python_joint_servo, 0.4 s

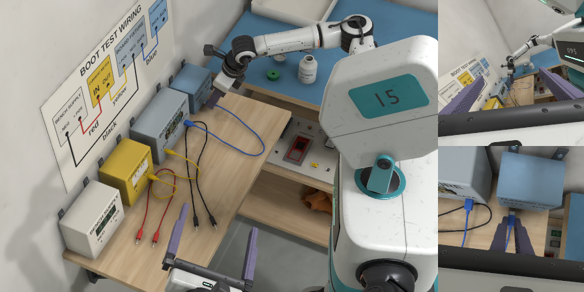R joints 113 85 -120 99 -102 65 36, 483 -528 47, 36 -12 -93, -32 -95 0, 16. L joints 48 42 0 107 -49 84 -48, 378 145 402, -5 -100 -7, -95 7 -32, 128. Torso joints 336. Camera 279 835 1427, 9 -65 -75, -99 -12 -1
right.servo_j([1.979, 1.478, -2.087, 1.729, -1.779, 1.134, 0.629])
right.gripper.move(0.016)
left.servo_j([0.829, 0.726, 0.006, 1.872, -0.853, 1.464, -0.835])
left.gripper.move(0.128)
torso.move(0.336)

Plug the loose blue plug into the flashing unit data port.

right.servo_j([1.966, 1.453, -2.086, 1.697, -1.771, 1.112, 0.624])
right.gripper.move(0.000)
